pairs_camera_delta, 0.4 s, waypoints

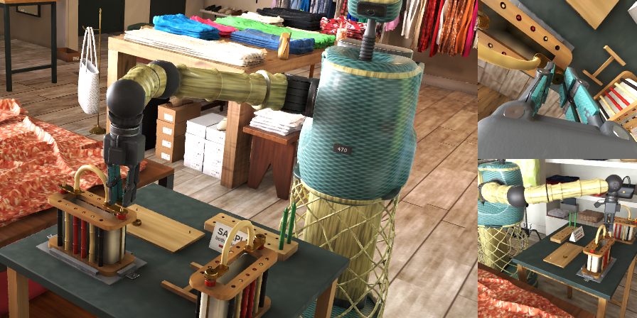R -268 83 1375, -10 93 36, 97 18 -19, 20. Base. Camera 801, 10 -93 -36

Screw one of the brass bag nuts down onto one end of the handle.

position x=+0 y=+2 z=+1 rotation rx=+0.0 ry=+0.1 rz=+0.1 grip=-20 | base forward=+0 left=+0 turn_left=+0.0
